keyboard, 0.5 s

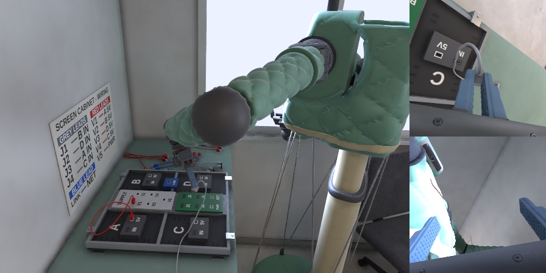R 398 486 1448, -40 -86 -31, -78 14 60, 110. L -32 584 876, 33 82 -47, 13 -53 -84, 11. Base. Camera 1664, 0 41 91, 100 -1 0

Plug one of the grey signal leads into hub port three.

L> d4 f23 w43 i4 e37 l16 x11
